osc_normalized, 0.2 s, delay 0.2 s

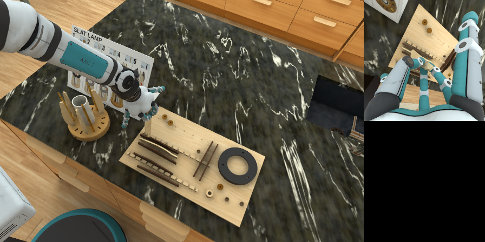R 610 -49 220, 33 -8 -94, -12 -99 4, 4, tips 0 -11 147, 102 -33 139, 7 7 147, -6 6 148, -98 -32 141. Base. Camera 268 -443 954, 45 32 -83, 66 -75 7

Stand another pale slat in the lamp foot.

[-0.041, 0.053, 0.002, -0.004, -0.020, 0.178, 1.00, 0.000, 0.000, 0.000, 0.000, 0.000, 0.000, 0.000, 0.000, 0.000, 0.000, 0.000, 0.000, 0.000, 0.000, 0.000, 0.000, 0.000, 0.000]
